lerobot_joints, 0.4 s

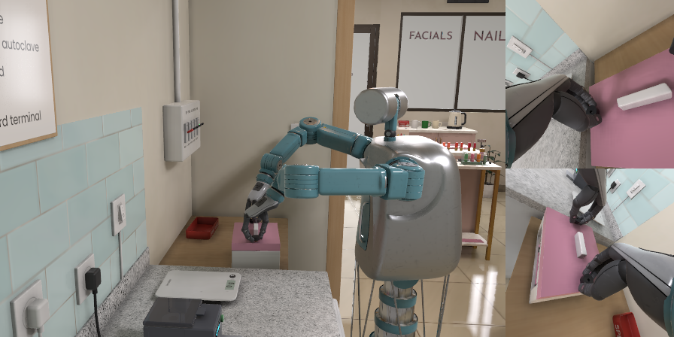R joints 114 36 -120 104 92 -31 11, 506 -87 983, 1 0 -100, 55 83 0, 17, tips 15 31 124, 22 62 125, 4 64 126. L joints 100 22 -101 109 56 -96 116, 494 90 983, 0 0 -100, -89 -47 0, 17, tips 16 -30 124, 21 -62 125, 4 -64 125. Torso joints 319. Base. Camera 369 1535 1508, 9 -98 -20, -100 -10 1
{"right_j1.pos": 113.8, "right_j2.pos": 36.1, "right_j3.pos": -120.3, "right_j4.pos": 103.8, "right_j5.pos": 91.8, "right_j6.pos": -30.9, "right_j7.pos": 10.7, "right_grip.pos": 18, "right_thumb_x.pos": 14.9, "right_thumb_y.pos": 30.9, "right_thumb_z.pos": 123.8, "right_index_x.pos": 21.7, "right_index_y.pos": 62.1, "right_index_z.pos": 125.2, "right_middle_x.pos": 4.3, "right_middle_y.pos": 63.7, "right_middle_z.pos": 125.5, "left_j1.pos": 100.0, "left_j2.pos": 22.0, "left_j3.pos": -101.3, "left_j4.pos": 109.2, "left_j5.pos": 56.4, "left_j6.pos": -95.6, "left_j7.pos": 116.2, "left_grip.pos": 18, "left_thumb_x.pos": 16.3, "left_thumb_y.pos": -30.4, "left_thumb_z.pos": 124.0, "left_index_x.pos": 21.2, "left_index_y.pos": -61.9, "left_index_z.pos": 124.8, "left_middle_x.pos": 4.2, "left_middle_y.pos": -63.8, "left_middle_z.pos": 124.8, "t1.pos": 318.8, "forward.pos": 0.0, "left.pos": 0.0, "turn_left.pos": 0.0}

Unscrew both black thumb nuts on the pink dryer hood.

{"right_j1.pos": 94.7, "right_j2.pos": 34.8, "right_j3.pos": -94.5, "right_j4.pos": 85.1, "right_j5.pos": 116.6, "right_j6.pos": -57.9, "right_j7.pos": -51.0, "right_grip.pos": 2, "right_thumb_x.pos": 16.2, "right_thumb_y.pos": 47.7, "right_thumb_z.pos": 118.9, "right_index_x.pos": 20.8, "right_index_y.pos": 50.0, "right_index_z.pos": 121.2, "right_middle_x.pos": 4.3, "right_middle_y.pos": 55.6, "right_middle_z.pos": 122.5, "left_j1.pos": 102.9, "left_j2.pos": 10.6, "left_j3.pos": -105.0, "left_j4.pos": 92.3, "left_j5.pos": 74.4, "left_j6.pos": -105.9, "left_j7.pos": 143.3, "left_grip.pos": 3, "left_thumb_x.pos": 16.3, "left_thumb_y.pos": -52.4, "left_thumb_z.pos": 116.0, "left_index_x.pos": 20.3, "left_index_y.pos": -49.2, "left_index_z.pos": 120.3, "left_middle_x.pos": 4.6, "left_middle_y.pos": -56.6, "left_middle_z.pos": 121.9, "t1.pos": 319.1, "forward.pos": -0.1, "left.pos": -0.1, "turn_left.pos": 0.0}
